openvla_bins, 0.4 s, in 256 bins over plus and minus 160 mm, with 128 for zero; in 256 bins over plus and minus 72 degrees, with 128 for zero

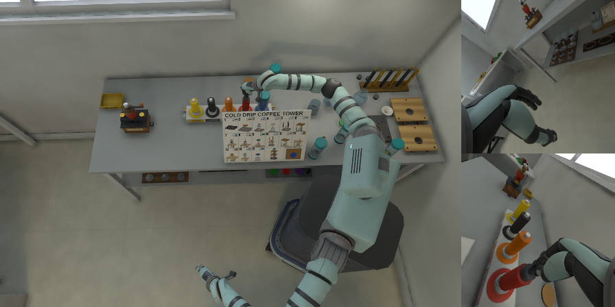R 80 -288 1479, 1 40 92, -84 -49 22, 0, tips 12 44 101, 17 33 101, 3 41 103. L -103 537 1319, 2 40 92, 81 53 -25, 51, tips 13 -8 105, 18 -71 106, 4 -71 105. Base. Camera 1419, -1 -40 -92

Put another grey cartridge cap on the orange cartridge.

166 102 103 128 134 141 108 126 97 135 130 154 133 127 148 131 128 128 128 128 128 128 161 128 128 128 128 128 128 128 128 128 128 128 128
